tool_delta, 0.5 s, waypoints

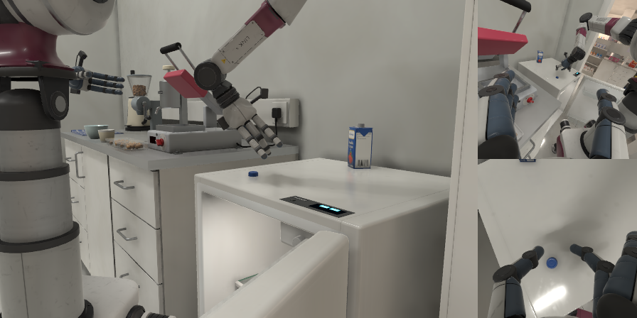R 64 111 931, 57 81 11, 18 1 -98, 42, tips 0 -31 145, 23 102 130, 0 28 147, -23 102 130. L -444 -85 1196, 93 10 -36, -34 -19 -92, 126, tips 0 76 145, 23 -74 147, 0 -74 147, -23 -74 147. Camera 1039, 0 15 99, 100 1 0

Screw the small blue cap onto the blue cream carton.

R478483486495488507501t500500500i500501500m500501500r500501500 L500501500
